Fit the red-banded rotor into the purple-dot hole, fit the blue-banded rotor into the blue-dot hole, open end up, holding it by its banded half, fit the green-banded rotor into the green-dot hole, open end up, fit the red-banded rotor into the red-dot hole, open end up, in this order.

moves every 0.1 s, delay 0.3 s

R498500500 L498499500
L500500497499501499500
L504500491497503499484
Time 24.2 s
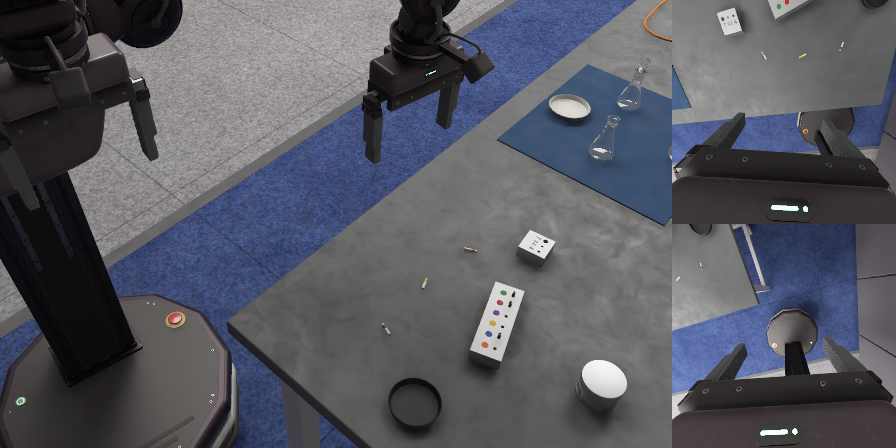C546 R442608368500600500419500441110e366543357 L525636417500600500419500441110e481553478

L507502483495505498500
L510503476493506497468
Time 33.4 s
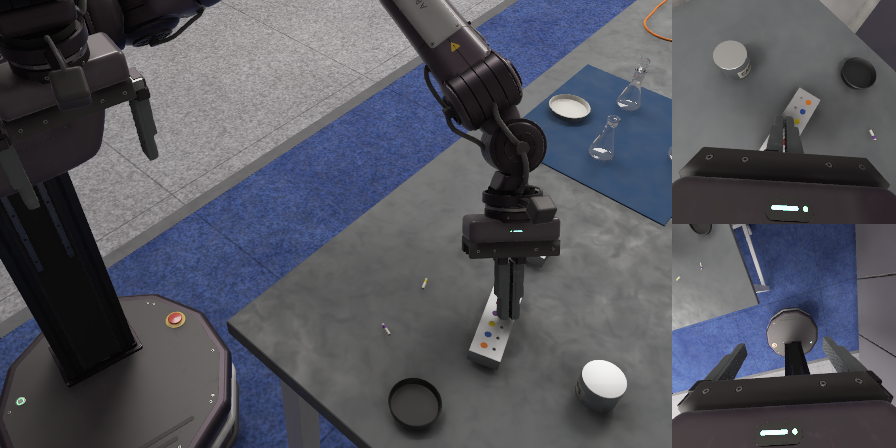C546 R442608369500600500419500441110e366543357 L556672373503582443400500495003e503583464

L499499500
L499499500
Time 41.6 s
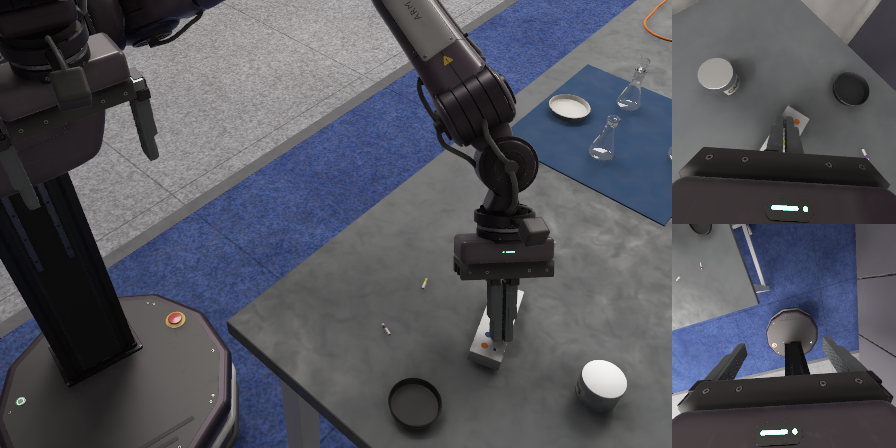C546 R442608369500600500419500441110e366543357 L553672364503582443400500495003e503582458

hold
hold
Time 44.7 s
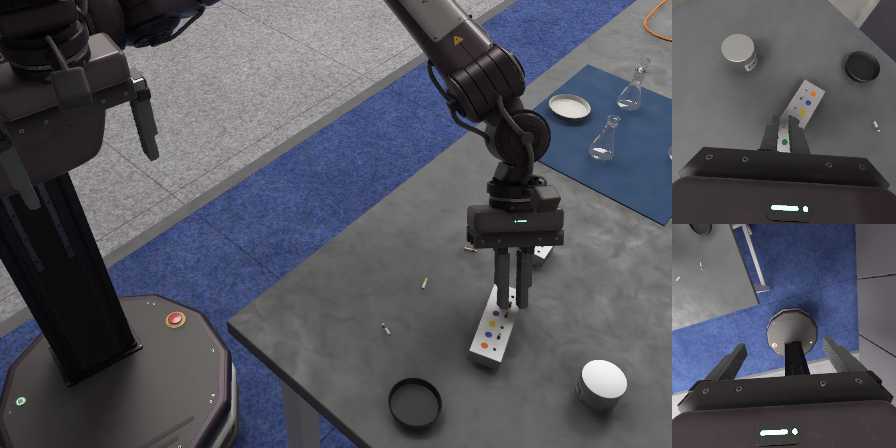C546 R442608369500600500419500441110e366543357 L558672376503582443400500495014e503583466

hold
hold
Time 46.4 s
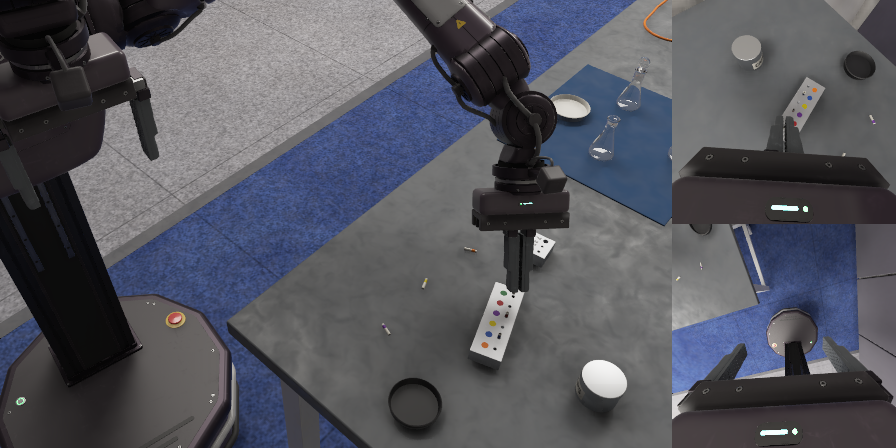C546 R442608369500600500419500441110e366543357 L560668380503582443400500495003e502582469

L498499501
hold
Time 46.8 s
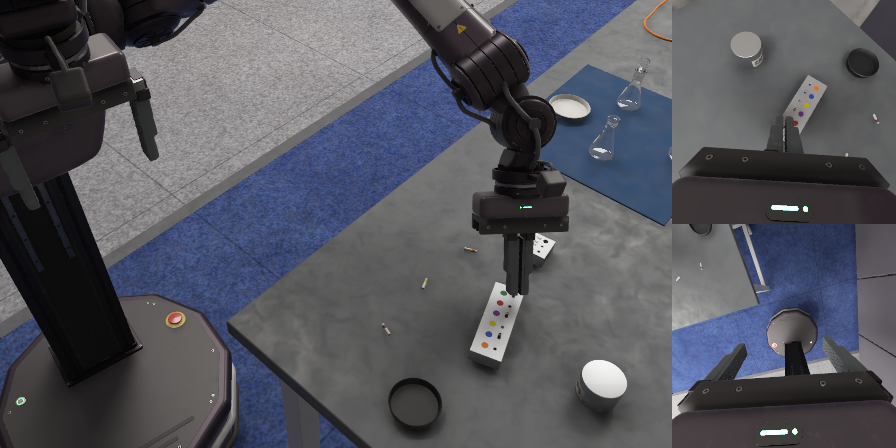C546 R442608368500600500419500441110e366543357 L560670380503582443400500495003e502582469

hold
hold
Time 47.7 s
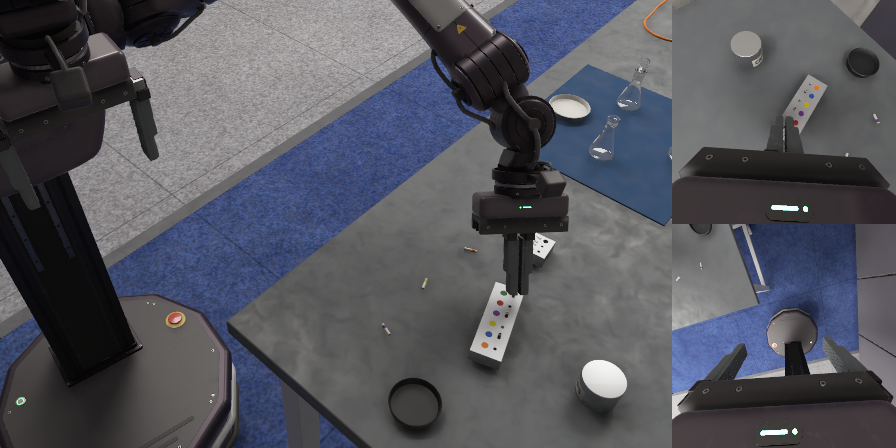C546 R442608369500600500419500441110e366543357 L560670380503582443400500495003e502582469

hold
hold
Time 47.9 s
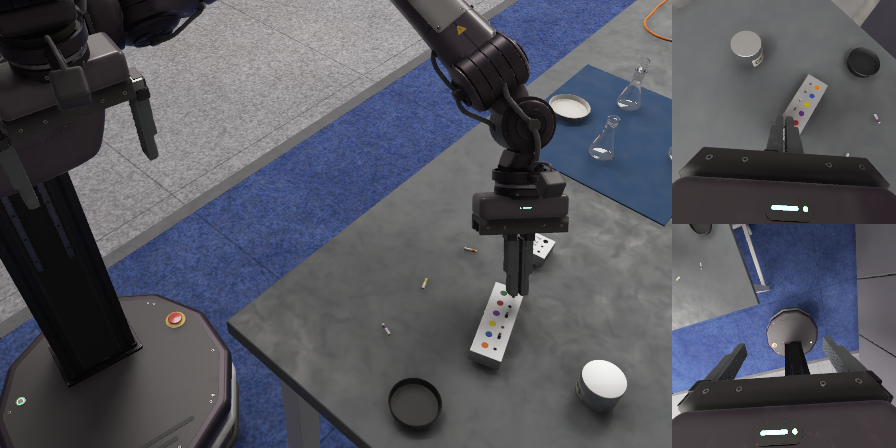C546 R442608369500600500419500441110e366543357 L560670381503582443400500495003e502582469

hold
L498500500
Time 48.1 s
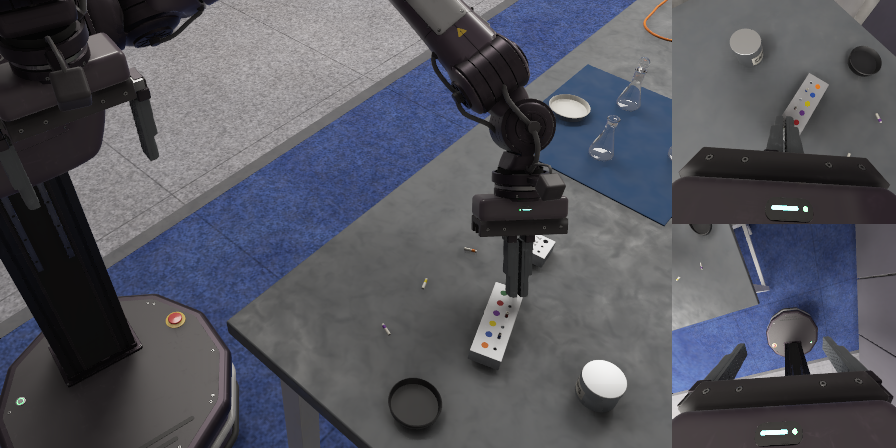C546 R442608368500600500419500441110e366543357 L560671381503582443400500495003e503583469

L498502500
L498502500
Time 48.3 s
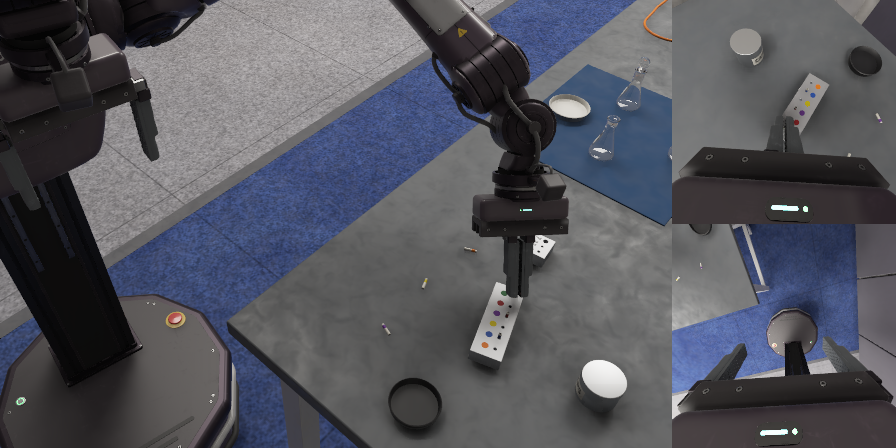C546 R442608368500600500419500441110e366543357 L560671381503582443400500495003e503583469

L498501501
hold
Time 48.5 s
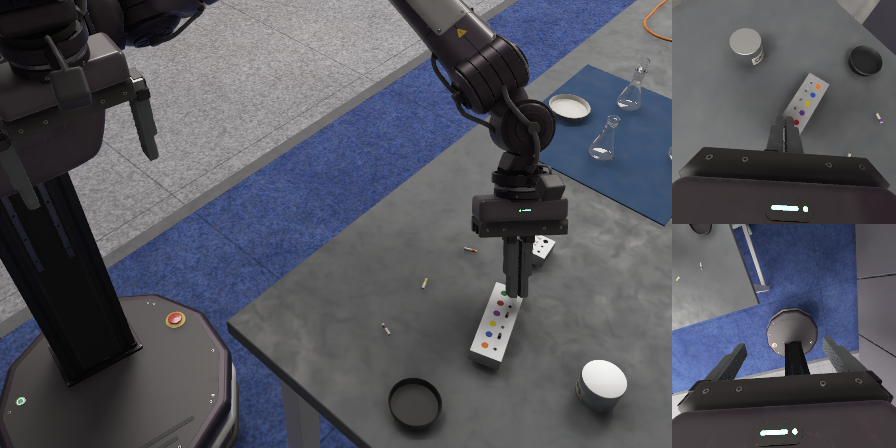C546 R442608369500600500419500441110e366543357 L560671381503582443400500495003e503583468

hold
L499499500
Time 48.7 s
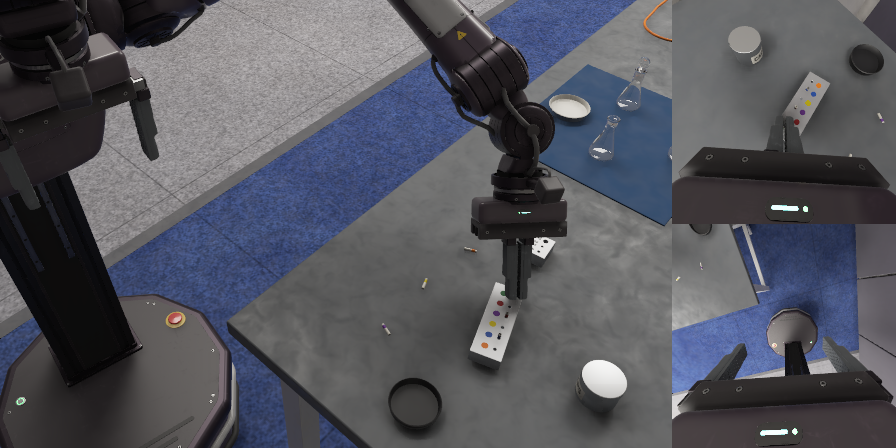C546 R442608369500600500419500441110e366543357 L560672380503582443400500495003e503583468

hold
L499499500500500500511
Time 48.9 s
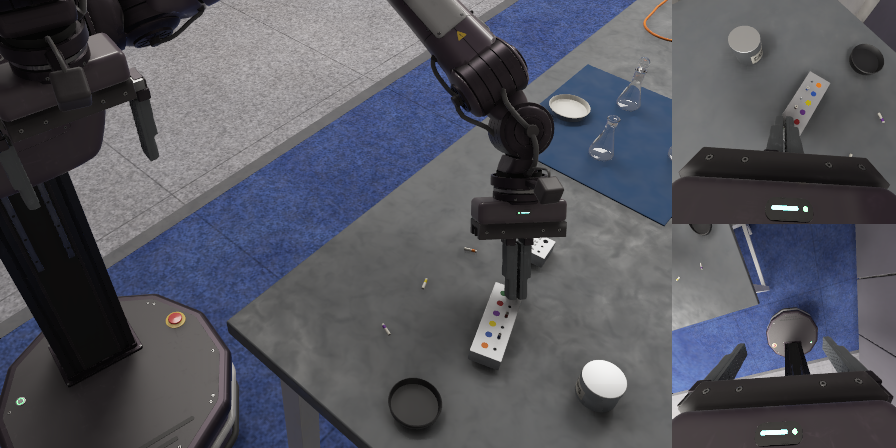C546 R442608369500600500419500441110e366543357 L560672381503582443400500495003e503583468

hold
hold
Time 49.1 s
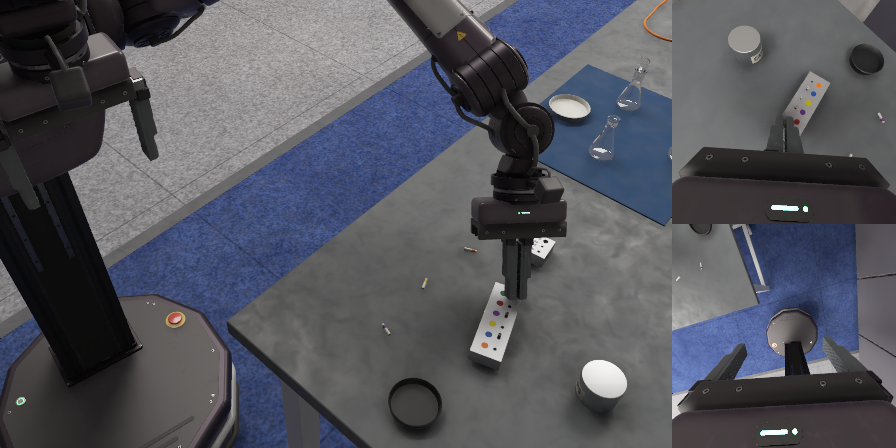C546 R442608369500600500419500441110e366543357 L560672381503582443400500495003e503583468

hold
hold
hold
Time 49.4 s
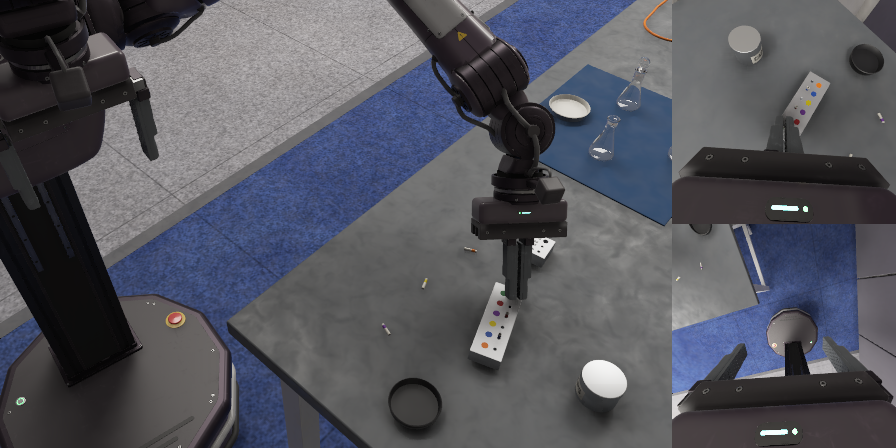C546 R442608369500600500419500441110e366543357 L560672381503582443400500495003e503583468

hold
L498498501
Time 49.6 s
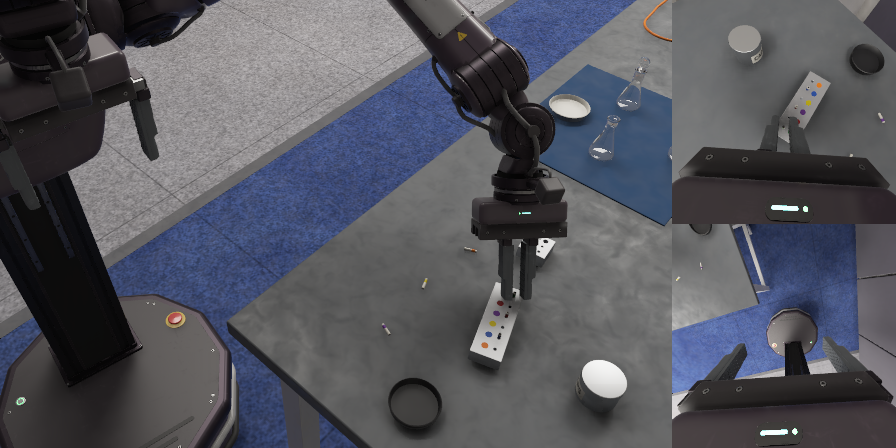C546 R442608369500600500419500441110e366543357 L560672381503582443400500495014e503583468

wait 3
L498495500
L498491500
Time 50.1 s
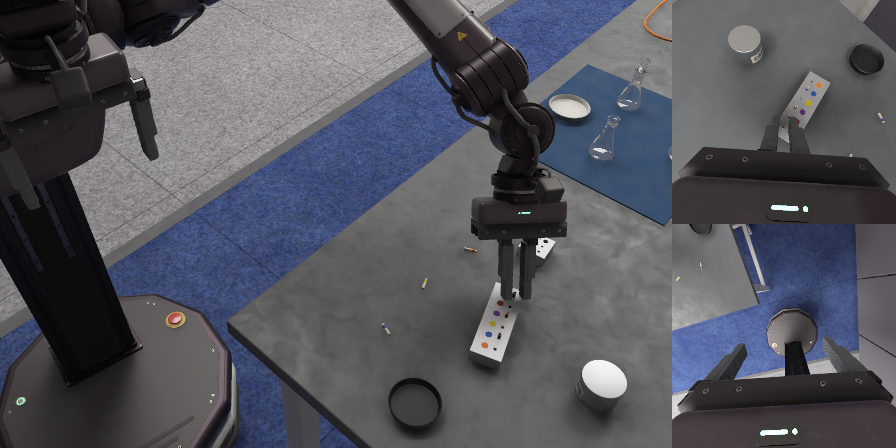C546 R442608369500600500419500441110e366543357 L560672381503582443400500495014e503583468

L497489497
L494490492
L492494487
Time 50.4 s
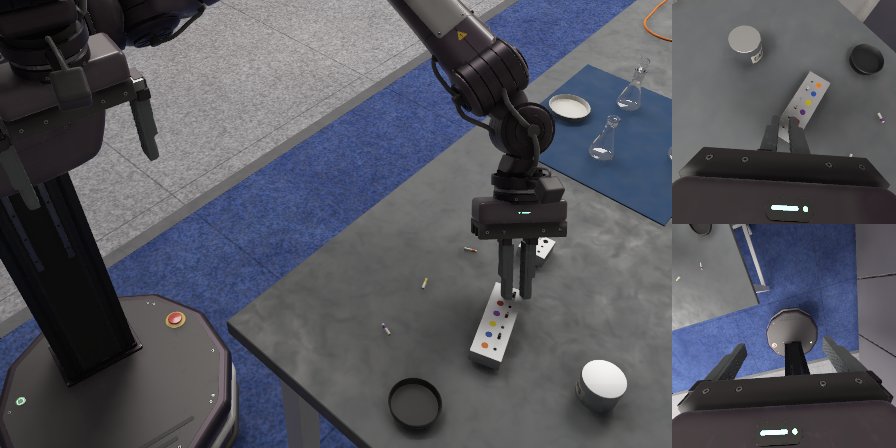C546 R442608369500600500419500441110e366543357 L560672380503582443400500495014e503583468

L491498484
L492500487
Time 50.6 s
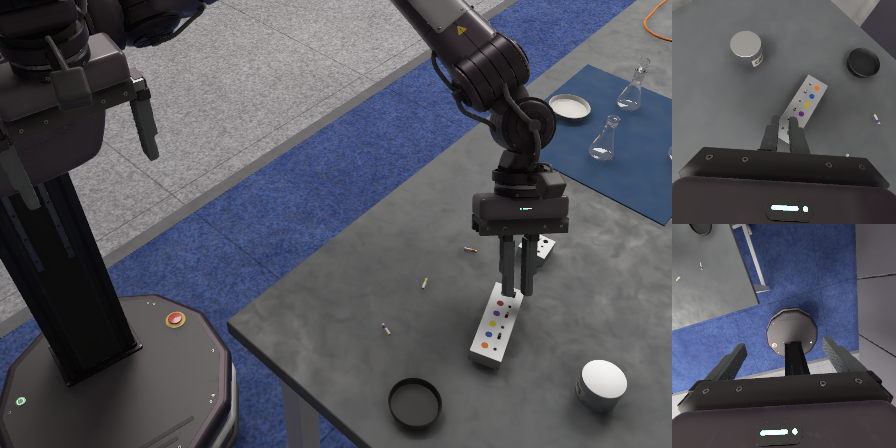C546 R442608369500600500419500441110e366543357 L560669380503582443400500495014e502582469

L494499492
L496499497
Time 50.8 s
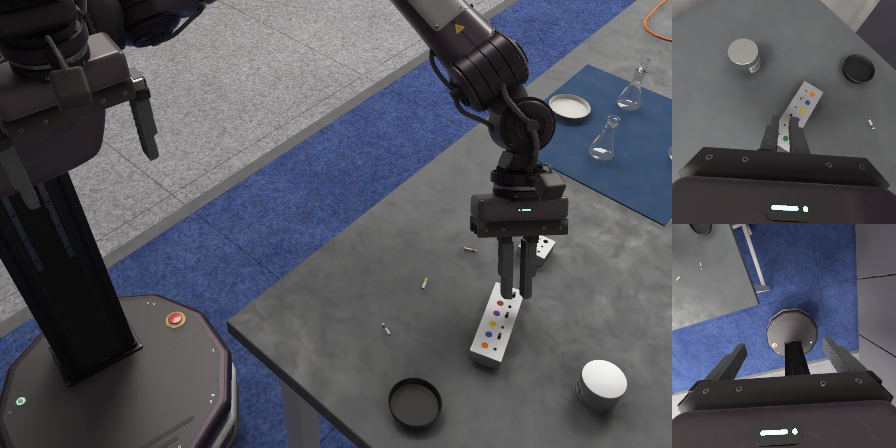C546 R442608369500600500419500441110e366543357 L559668377503582443400500495014e502581467

L497499499
hold
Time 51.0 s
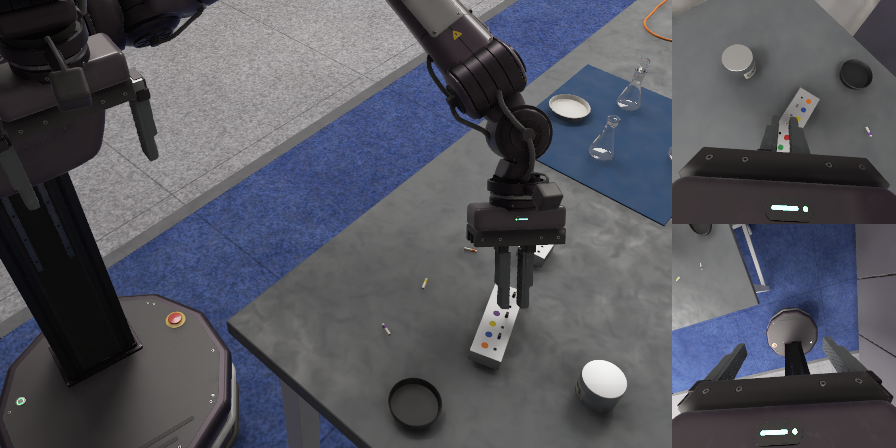C546 R442608368500600500419500441110e366543357 L557668374503582443400500495014e503581465

hold
hold
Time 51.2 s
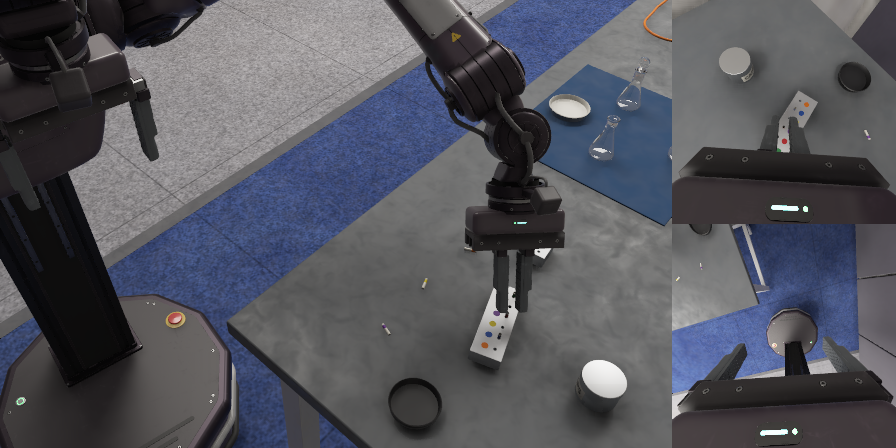C546 R442608368500600500419500441110e366543357 L557668373503582443400500495014e503581465

L499502500
L499505500
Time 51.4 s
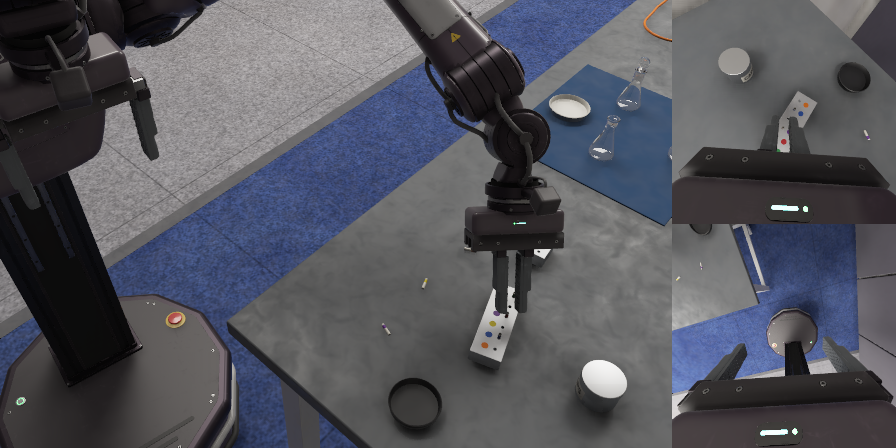C546 R442608369500600500419500441110e366543357 L557668372503582443400500495014e503581465

L499506501
L499505501
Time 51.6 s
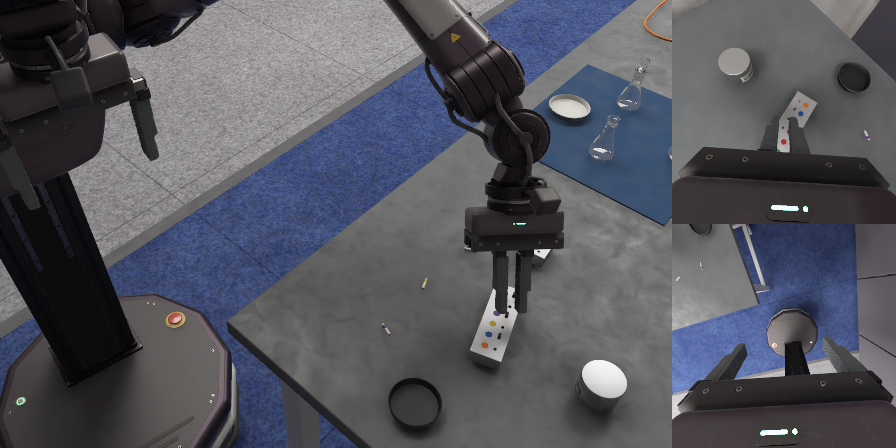C546 R442608369500600500419500441110e366543357 L557669372503582443400500495014e503581465

L498503500
L498500500
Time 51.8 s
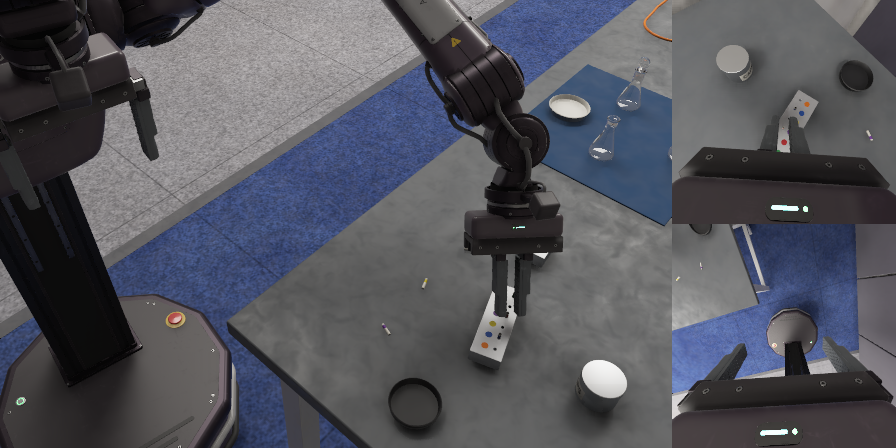C546 R442608369500600500419500441110e366543357 L557670372503582443400500495014e503582464

hold
L499499501500500500486
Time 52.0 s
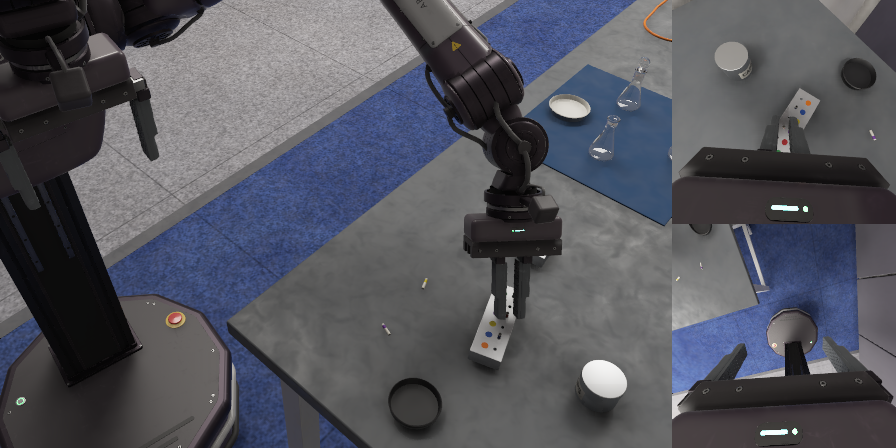C546 R442608369500600500419500441110e366543357 L557672372503582443400500495014e503582464

hold
hold
L498498500
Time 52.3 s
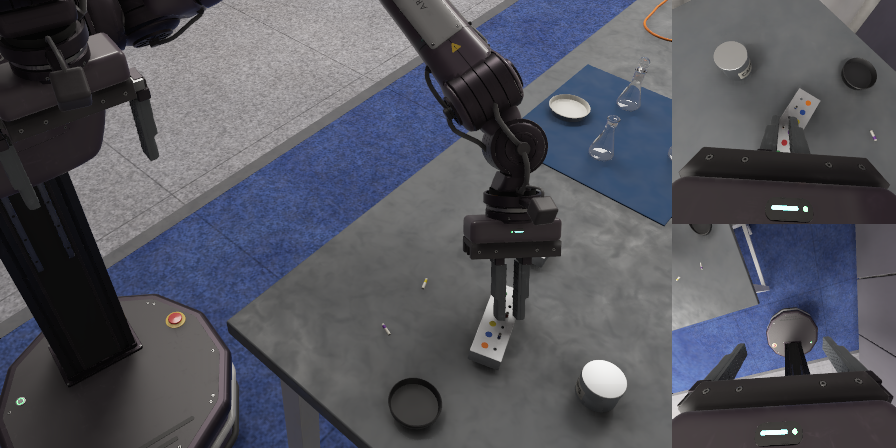C546 R442608369500600500419500441110e366543357 L557672372503582443400500495014e503583464

hold
hold
